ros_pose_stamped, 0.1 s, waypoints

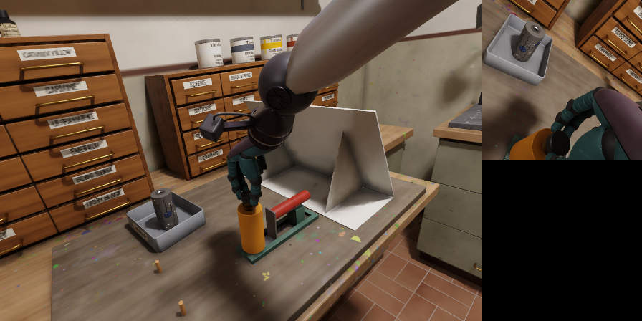R 493 58 1024, -1 1 -100, 99 -12 -1, 22, tips 15 26 124, 24 64 125, 6 64 125, -10 43 56, -22 42 51. Base. Camera 164 295 1266, 76 -53 -38, -61 -79 -11
pose: {position: {x: 0.4928, y: 0.0584, z: 1.0241}, orientation: {x: -0.750, y: -0.662, z: 0.002, w: 0.006}}
gripper: {position: 0.0223}
thumb: {thumb_x: 0.0151, thumb_y: 0.0265, thumb_z: 0.1240}
index: {index_x: 0.0237, index_y: 0.0638, index_z: 0.1252}
middle: {middle_x: 0.0062, middle_y: 0.0638, middle_z: 0.1246}
ring: {ring_x: -0.0099, ring_y: 0.0429, ring_z: 0.0557}
little: {little_x: -0.0216, little_y: 0.0417, little_z: 0.0512}
base: {forward: 0.0000, left: 0.0000, turn_left: 0.000}

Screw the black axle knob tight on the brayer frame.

pose: {position: {x: 0.4944, y: 0.0579, z: 1.0240}, orientation: {x: -0.830, y: -0.557, z: -0.001, w: 0.002}}
gripper: {position: 0.0074}
thumb: {thumb_x: 0.0181, thumb_y: 0.0424, thumb_z: 0.1191}
index: {index_x: 0.0224, index_y: 0.0556, index_z: 0.1228}
middle: {middle_x: 0.0063, middle_y: 0.0556, middle_z: 0.1219}
ring: {ring_x: -0.0100, ring_y: 0.0431, ring_z: 0.0553}
little: {little_x: -0.0209, little_y: 0.0407, little_z: 0.0519}
